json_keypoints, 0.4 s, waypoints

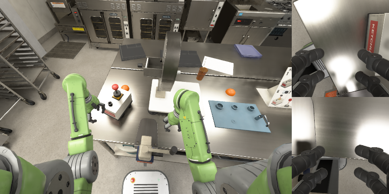R 361 -152 159, 0 0 -100, 2 -100 0, 40, tips 18 -28 147, 18 28 147, -18 28 147, -18 -28 147. L 430 282 176, 0 0 -100, 88 -48 0, 45, tips 18 31 147, 18 -30 146, -18 -31 147, -18 31 147. Base. Head 0 53. Camera 107 5 768, 60 -1 -80, -1 -100 0
{"right": {"points": [361.0, -151.7, 278.7, 360.2, -122.0, 158.6, 361.3, -182.4, 158.8], "thumb": [18.4, -28.2, 146.7], "index": [18.4, 28.2, 146.7], "middle": [-18.4, 28.0, 146.6], "ring": [-18.4, -27.9, 146.9]}, "left": {"points": [431.0, 282.8, 296.0, 459.1, 266.6, 175.9, 401.8, 298.3, 176.1], "thumb": [18.4, 31.0, 146.6], "index": [18.4, -30.4, 146.2], "middle": [-18.4, -31.2, 146.9], "ring": [-18.4, 30.7, 146.6]}, "base": [0.0, 0.0, 0.000], "head": [-0.008, 0.921]}

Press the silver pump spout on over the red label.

{"right": {"points": [360.8, -152.8, 278.6, 360.1, -122.9, 158.6, 361.2, -183.3, 158.7], "index": [18.4, 28.1, 146.8], "middle": [-18.4, 28.2, 146.9], "ring": [-18.4, -28.7, 146.9]}, "left": {"points": [430.8, 281.8, 296.3, 459.0, 265.6, 176.2, 401.6, 297.3, 176.4], "thumb": [19.0, 30.7, 146.5], "index": [18.4, -30.6, 146.4], "middle": [-18.4, -31.2, 147.0], "ring": [-18.4, 30.8, 146.6]}, "base": [-19.8, -102.0, -0.073]}
